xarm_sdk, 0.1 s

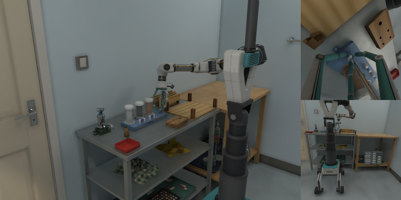R 588 3 873, -18 29 -94, -38 86 34, 32, tips 0 -24 200, 20 11 200, -18 10 199. Base. Camera -599 1311 1506, 67 -68 -30, -72 -70 -1
arm.set_servo_cartesian([588.2, 3.4, 873.2, 160.0, -2.3, -155.0])
arm.set_gripper_position(156)
arm.move_thumb(0.0, -23.8, 199.5)
arm.move_index(19.8, 10.7, 199.8)
arm.move_middle(-18.3, 10.3, 199.1)
base.move(0.0, 0.0, 0.0)

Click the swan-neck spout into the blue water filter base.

arm.set_servo_cartesian([588.0, 2.8, 873.4, 160.0, -2.3, -155.1])
arm.set_gripper_position(176)
arm.move_thumb(0.0, -23.9, 199.5)
arm.move_index(21.5, 11.8, 199.7)
arm.move_middle(-20.7, 11.5, 199.1)
base.move(-0.1, 0.0, 0.0)
